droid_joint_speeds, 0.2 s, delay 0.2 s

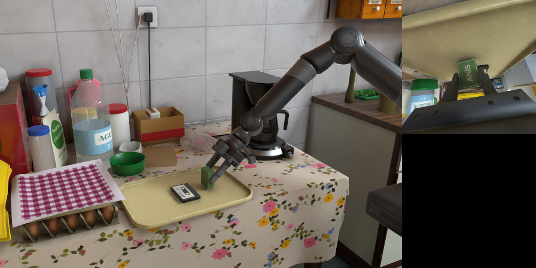R joints -24 52 41 98 3 5 -58, 408 636 51, -1 70 -71, -99 -10 -9, 44. Camera -602 1100 605, 86 -37 -34, -40 -92 0

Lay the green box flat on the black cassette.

[-1.01, -0.31, -1.09, 0.02, -0.10, -0.31, -0.10, 0.63]
